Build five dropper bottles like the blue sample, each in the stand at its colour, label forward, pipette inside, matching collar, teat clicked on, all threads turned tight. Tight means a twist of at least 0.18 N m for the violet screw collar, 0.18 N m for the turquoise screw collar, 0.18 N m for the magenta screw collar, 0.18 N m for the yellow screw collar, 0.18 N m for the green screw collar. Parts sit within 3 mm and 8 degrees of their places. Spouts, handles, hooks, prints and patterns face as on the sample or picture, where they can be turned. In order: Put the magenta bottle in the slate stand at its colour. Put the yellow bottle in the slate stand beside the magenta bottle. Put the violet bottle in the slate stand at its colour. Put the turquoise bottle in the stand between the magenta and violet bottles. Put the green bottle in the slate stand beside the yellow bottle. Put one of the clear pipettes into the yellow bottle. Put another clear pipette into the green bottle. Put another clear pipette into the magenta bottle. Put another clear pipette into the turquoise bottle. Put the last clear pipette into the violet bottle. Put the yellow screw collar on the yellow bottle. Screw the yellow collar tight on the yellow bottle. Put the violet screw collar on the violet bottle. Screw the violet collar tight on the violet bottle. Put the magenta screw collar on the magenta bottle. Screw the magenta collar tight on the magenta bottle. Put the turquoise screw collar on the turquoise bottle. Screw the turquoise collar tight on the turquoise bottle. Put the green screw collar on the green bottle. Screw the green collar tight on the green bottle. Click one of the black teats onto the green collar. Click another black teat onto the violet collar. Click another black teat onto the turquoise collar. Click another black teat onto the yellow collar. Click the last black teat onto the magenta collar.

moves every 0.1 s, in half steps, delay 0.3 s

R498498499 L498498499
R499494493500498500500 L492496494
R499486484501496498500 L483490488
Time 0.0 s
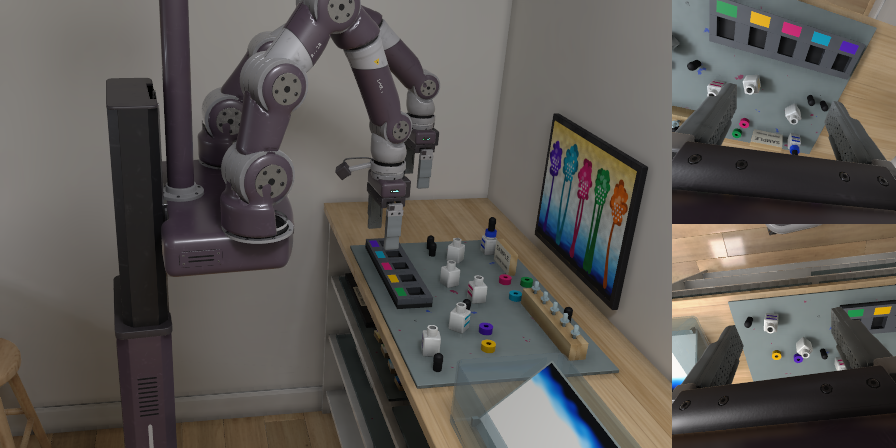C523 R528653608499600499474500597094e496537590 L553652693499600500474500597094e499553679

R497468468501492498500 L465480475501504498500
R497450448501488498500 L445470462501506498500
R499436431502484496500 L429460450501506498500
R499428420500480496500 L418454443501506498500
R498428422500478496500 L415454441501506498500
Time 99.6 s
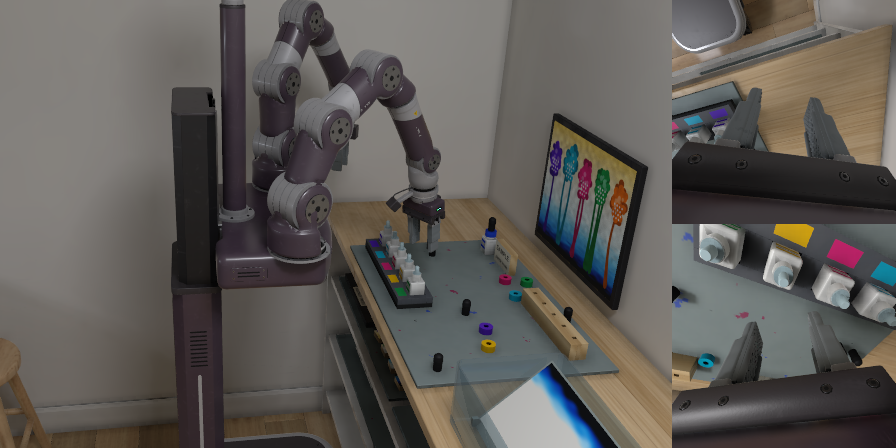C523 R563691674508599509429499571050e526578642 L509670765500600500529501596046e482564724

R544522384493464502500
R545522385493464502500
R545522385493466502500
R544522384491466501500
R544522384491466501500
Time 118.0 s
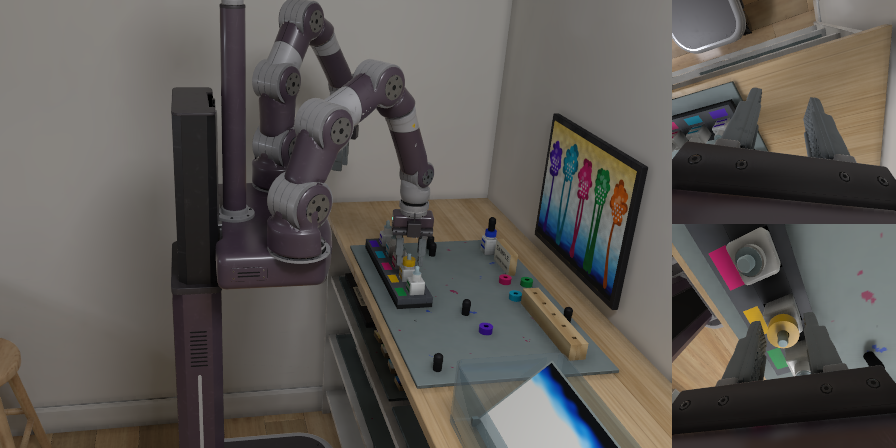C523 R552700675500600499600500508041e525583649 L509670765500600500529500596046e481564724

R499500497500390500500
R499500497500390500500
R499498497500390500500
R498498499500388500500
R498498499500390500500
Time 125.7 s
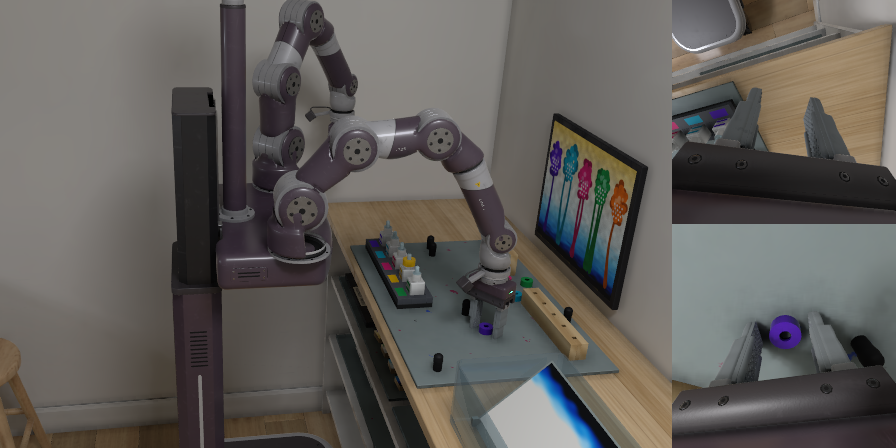C523 R591716625499600500428499570049e552601621 L509670765500600500529500596046e481564724

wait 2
R498484499
R498466499
R498438499
R497418501500498500500
R492416510500490500500
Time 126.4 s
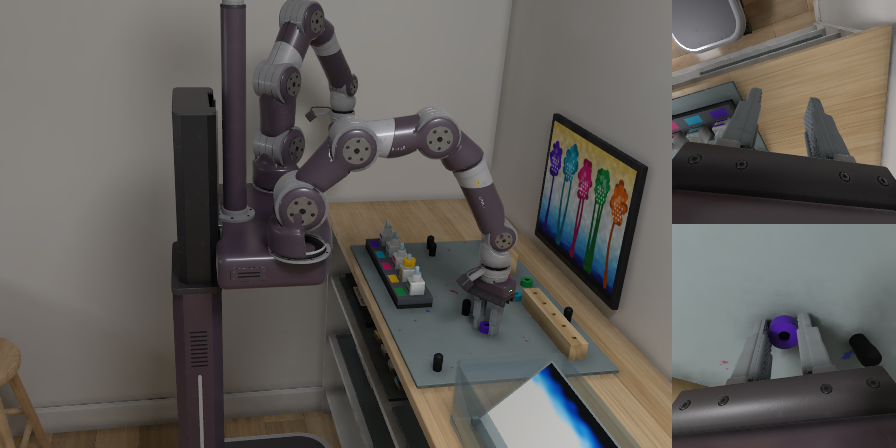C523 R591714625499600500428500570030e552600621 L509670765500600500529500596046e481564724

R487426525500478500500
R476442549499456502500
R464460572499436502500
R454476592502420501500
R448488603502410501500
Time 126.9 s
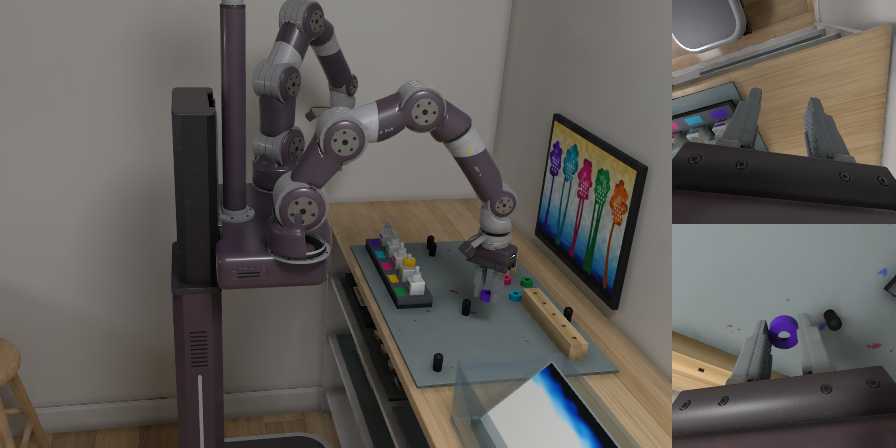C523 R589695629500600500421500561030e543587622 L509670765500600500529500596046e481564724

R446496608502404501500
R446498608502402501500
R446498608502402501500
R446498608502404501500
R446498610502402501500
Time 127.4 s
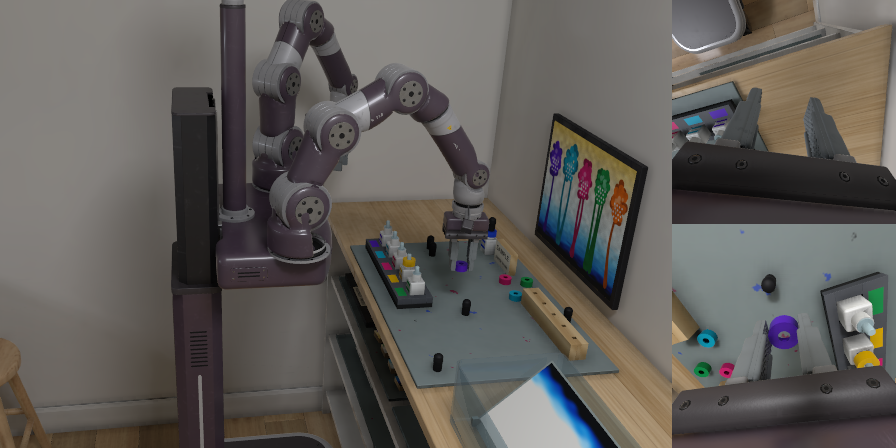C523 R576690657500600499402500479030e533582637 L509670765499600500529500596046e482564724

R446498608502404501500
R447498606502404501500
R447498606502404501500
R446498608502402501500
R446498608502404501500
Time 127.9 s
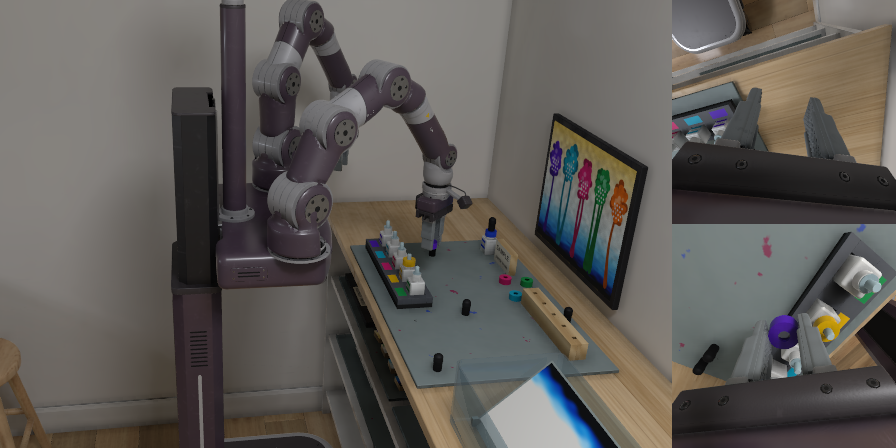C523 R564690683500600499447499416030e528583649 L509670765499600500529500596046e482564724

R448498605502406501500
R450500599502410501500
R457500584502422501500
R467502569502438501500
R478504545502458501500
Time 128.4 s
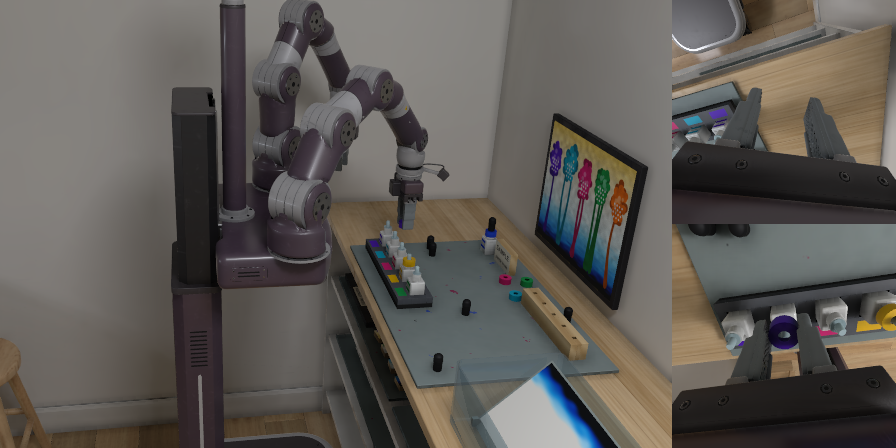C523 R550690711500600498531498405030e521589664 L509670765500600500529500596046e481564724

R486506527502476501500
R492504512502488501500
hold
hold
hold
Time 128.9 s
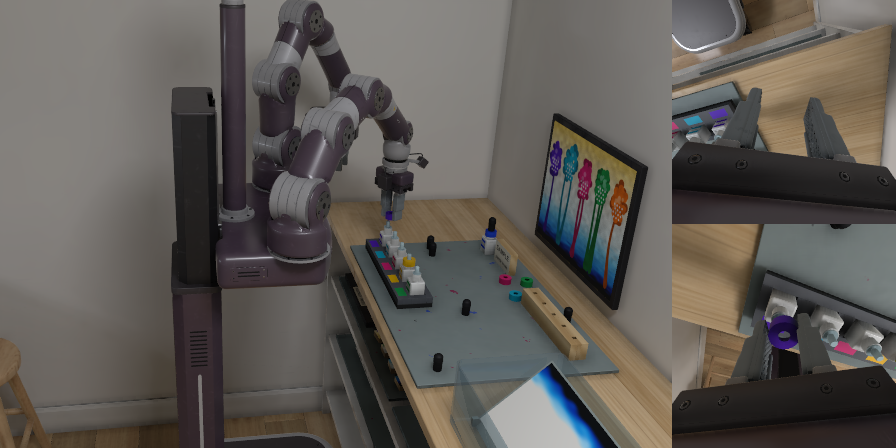C523 R544691725499600499567499426030e517596673 L509670765500600500529500596046e481563724

R499506497
R499516497
R499522497
R498524499503500499500
R498522499
R499518497
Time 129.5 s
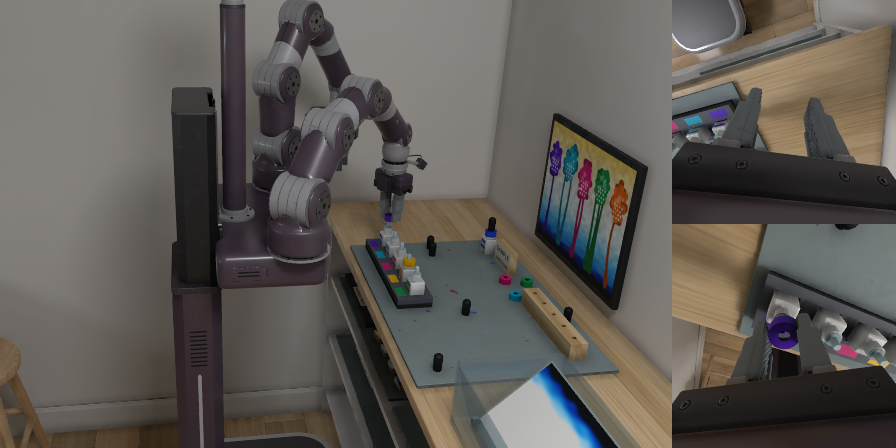C523 R544693725499600499568500426030e517598674 L509670765500600500529500596046e481563724

R499518496
R499522496500504500500
R499522496497530501500
R499522496497562501500
R499520496497590501500
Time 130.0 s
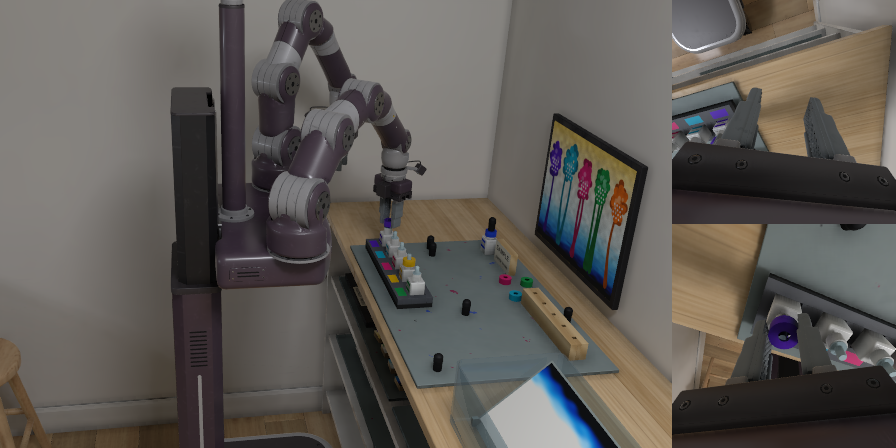C523 R543696725500600500567500426030e518599675 L509670765500600500529500596046e482563724

R500520494500608500500
R500520494498618499500
R500520494497620501500
R498520493497620503500
R499520491497620503500
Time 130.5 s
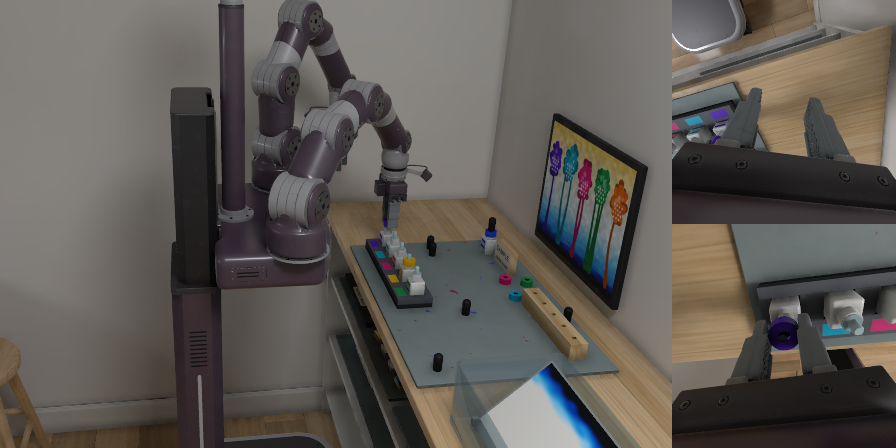C523 R543697726500600501514501401030e518600675 L508670765500600500529500596046e482564724

R501520492497620501500
R501520492497618501500
R499520491497618503500
R499520491497620503500
R499510496499620502500
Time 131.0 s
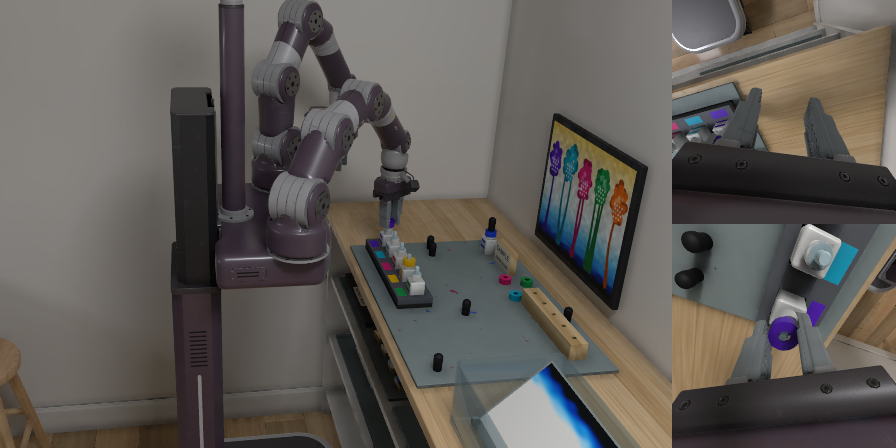C523 R543697726501600501413501450030e518599675 L508670765500600500529500596046e482564724

R498510495500620500500
R496510494500618500500
R495510496499618502500
R497510497501618503500
R499512497501620503500
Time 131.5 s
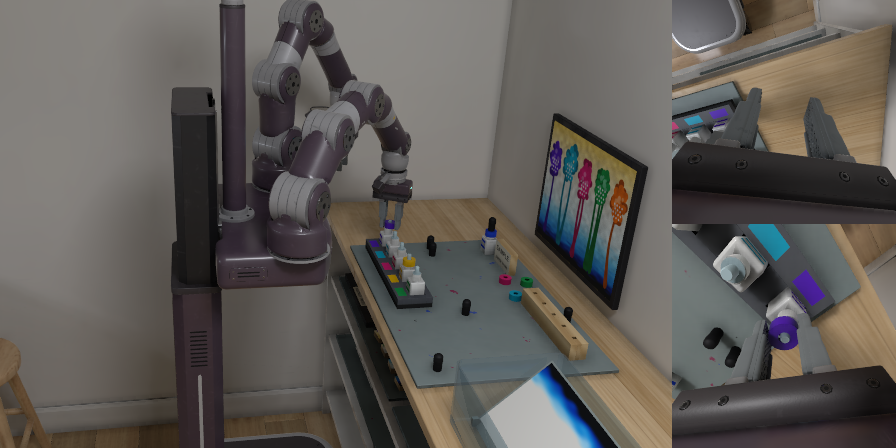C523 R544698725500600500415501553030e518600675 L509670765500600500529500596046e482564724

R496512499499620502500
R494512498499620502500
R496512499502620501500
R497512497502620501500
R495512496501618503500
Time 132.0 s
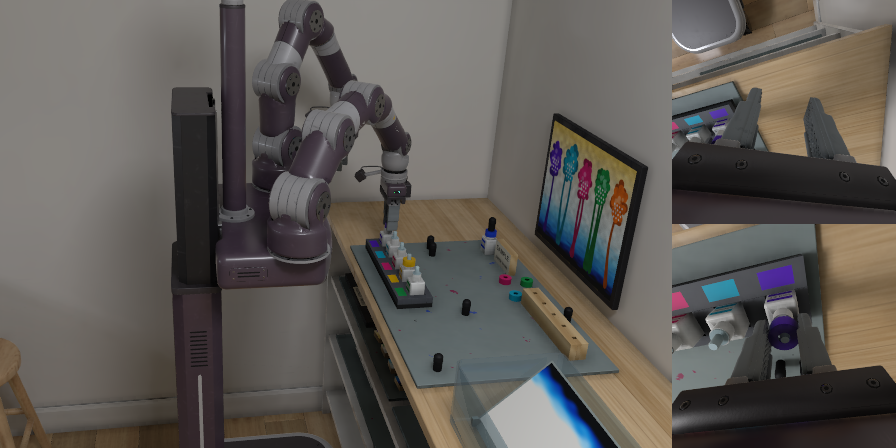C523 R544698725500600499507501600030e518601675 L509670765500600500529500596046e482564724

R495512496501618503500
R497512497500618500500
R497512497500616500500
R496512499502594501500
R498512499502566501500
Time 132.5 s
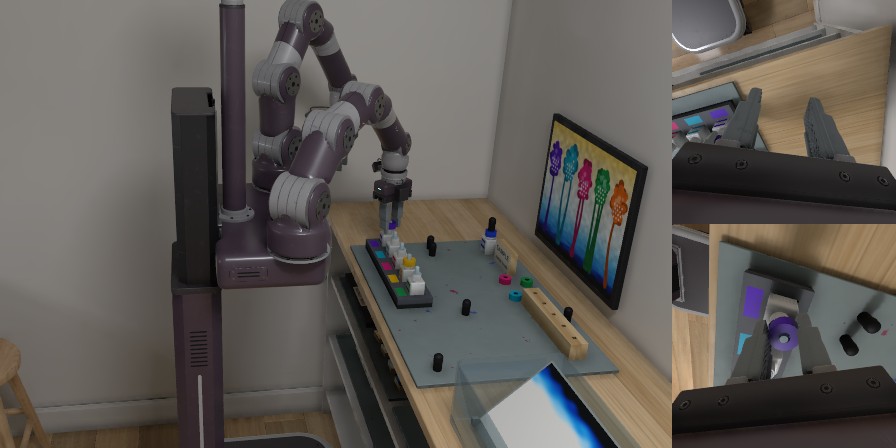C523 R544698725500600499591501541030e518601675 L509670765500600500529500596046e482564724

R498512499500536500500
hold
hold
hold
R496502499
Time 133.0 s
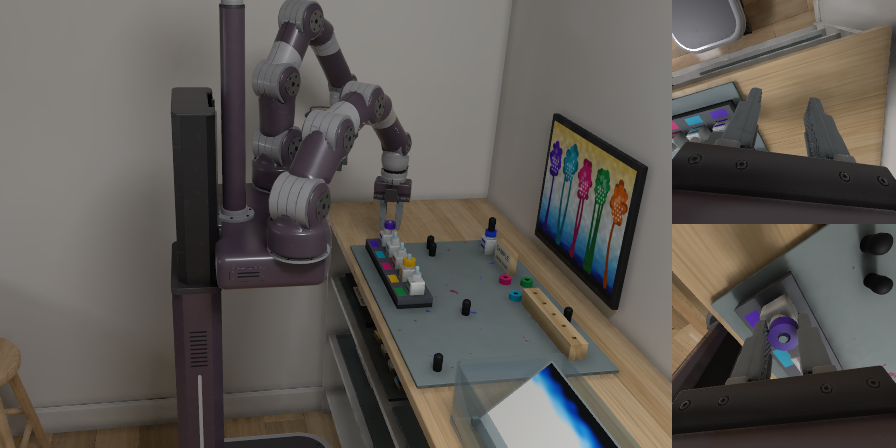C523 R544698725500600499598500481030e518601675 L509670765500600500529500596046e481564724

R496492499
R499478497
R499466497
R499466497
R499474497
R499486497
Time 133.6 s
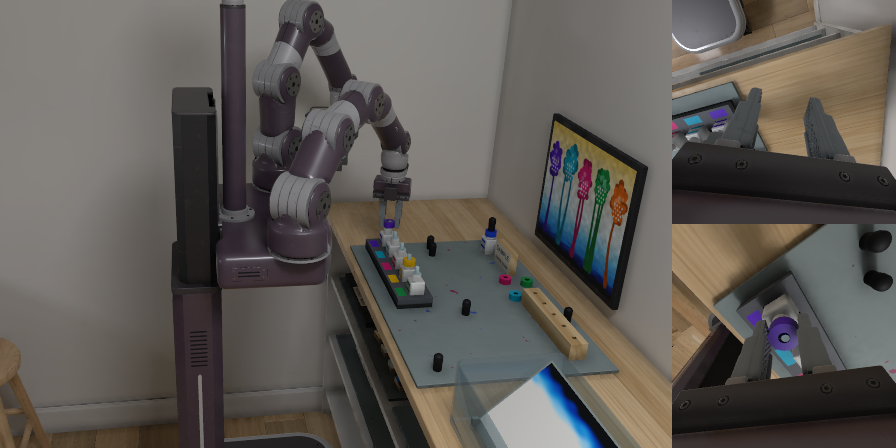C523 R543696725500600499598500480030e517598674 L509671765500600500529501596046e481564724

R499494497
hold
R499498497
R499500497
R496506499
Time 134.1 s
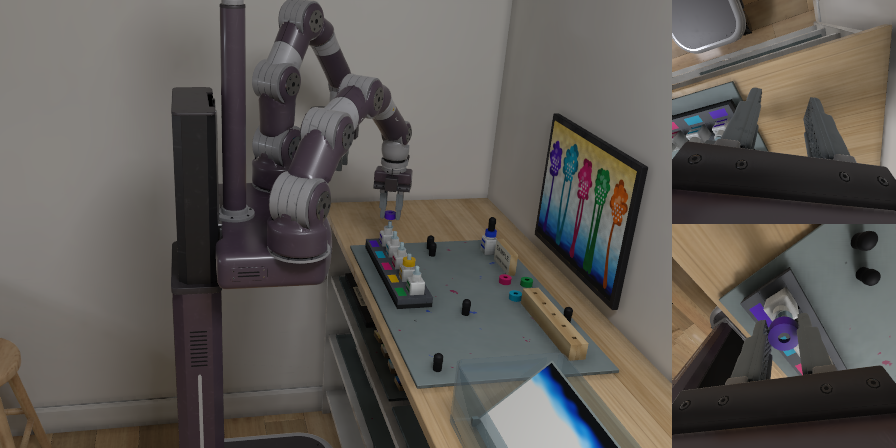C523 R543691725500600499598500480030e517596673 L509670765500600500529500596046e481563724

R496514499
R496518499
R498522499
R499520497
R499516497502500501500
hold
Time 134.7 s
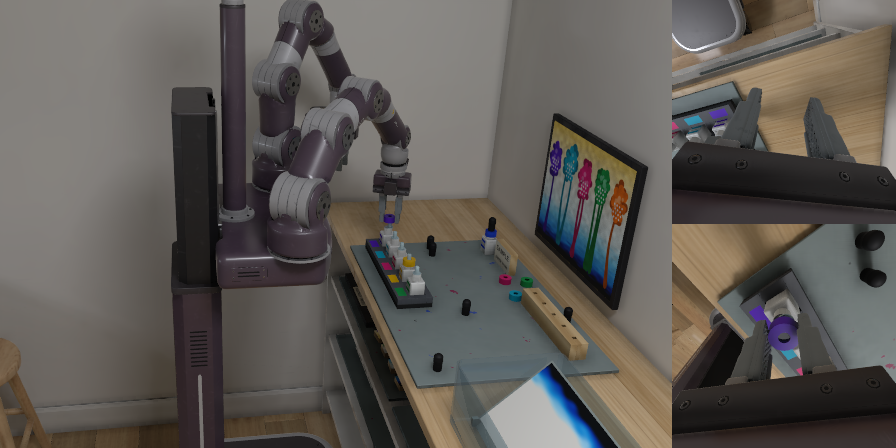C523 R543694725500600499598500480030e517598674 L509670765500600500529500596046e481563724

hold
hold
R499498497
R499494497
R500496500
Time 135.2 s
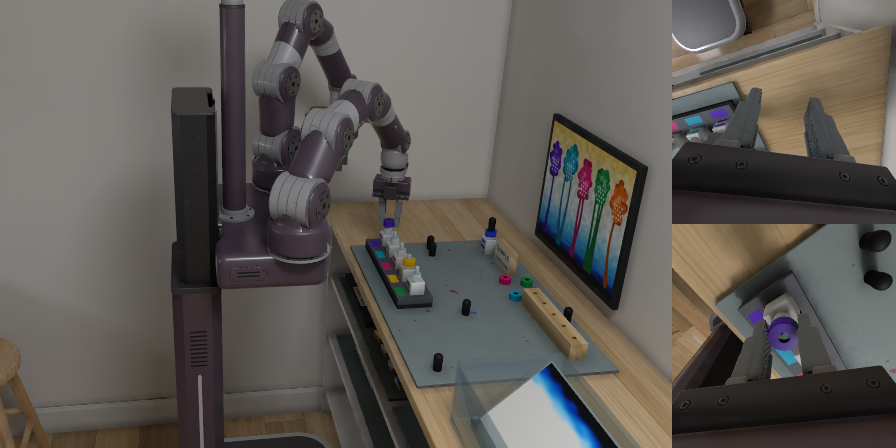C523 R543697725500600500598500480030e517599674 L509670765500600500529500596046e481563724

R500500500
R498504499
R499506497500500500500
hold
hold
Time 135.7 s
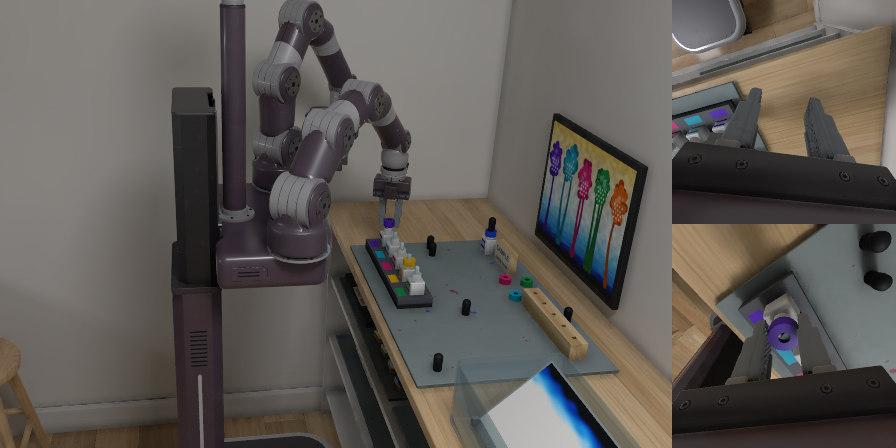C523 R543697726499600500598501480030e517600675 L509670765500600500529500596046e481563724

hold
R499504497
R498508499
hold
hold
R499498497
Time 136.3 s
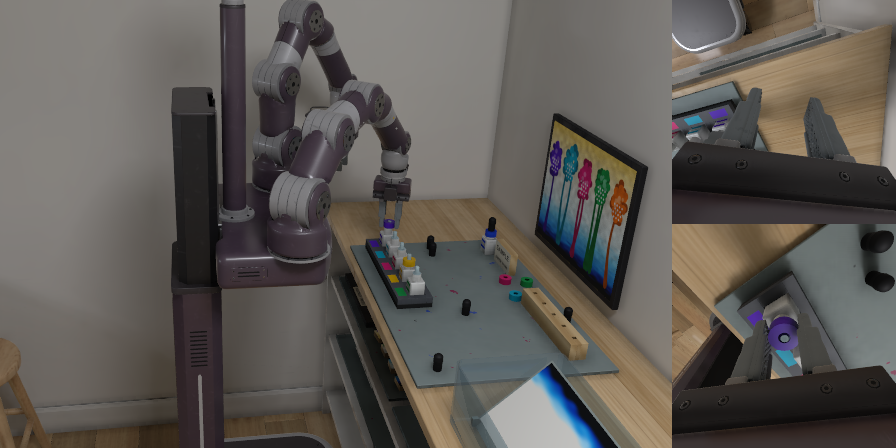C523 R543698725499600500598501480030e518601675 L509670765500600500529500596046e481563724

hold
hold
hold
R499498497500500500514
hold
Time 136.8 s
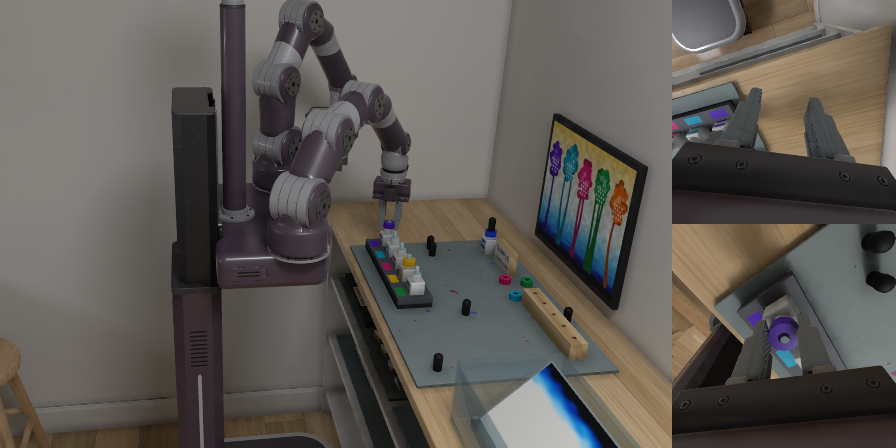C523 R543698725499600500598501480030e518600675 L509671765500600500529500596046e481564724

hold
hold
hold
R499500497500490500500
R499502497500478500500
R499502497501454498500
